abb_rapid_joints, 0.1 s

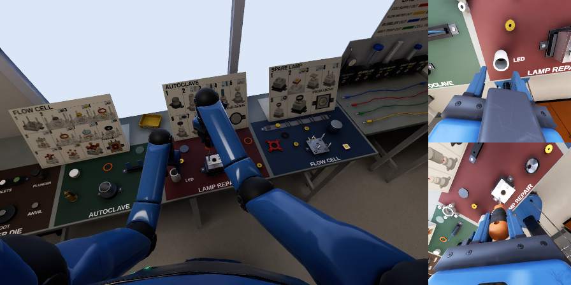R joints -29 37 72 0 -109 -126, 574 53 240, 0 0 -100, -43 -90 0, 32. L joints -1 11 90 0 -101 -3, 506 211 112, 0 0 -100, -5 -100 0, 56. Torso joints 845. Base. Camera 101 4 910, 57 3 -82, 6 -100 0
T_ROB_R: MoveAbsJ [-28.7,37.5,71.6,-0.2,-109.0,-125.7], vmax, fine, tool0;
T_ROB_R: g_MoveTo 32.1;
T_ROB_L: MoveAbsJ [-0.6,11.3,89.9,0.0,-101.0,-2.5], vmax, fine, tool0;
T_ROB_L: g_MoveTo 56.1;
Set_torso [845.0];
Set_base [0.0,0.0,0.0];

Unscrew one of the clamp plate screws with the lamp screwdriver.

T_ROB_R: MoveAbsJ [-28.6,37.4,71.3,-0.1,-108.6,-155.7], vmax, fine, tool0;
T_ROB_R: g_MoveTo 0.2;
T_ROB_L: MoveAbsJ [-0.6,11.4,89.7,0.0,-101.0,-2.6], vmax, fine, tool0;
Set_base [0.0,0.1,0.0];
